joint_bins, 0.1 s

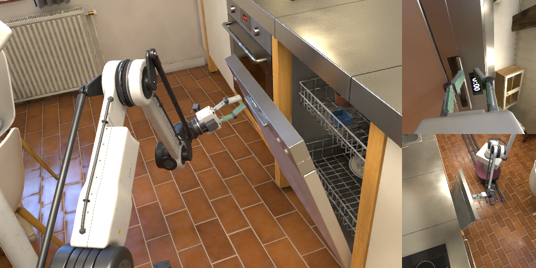R joints -30 60 153 -111 69 8, 802 199 728, 75 -57 34, -27 21 94, 24. Torso joints 12. Base. Camera -145 -529 1418, 59 59 -56, 64 -76 -12

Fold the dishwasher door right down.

127 118 121 144 129 122 49 128 128 128 128
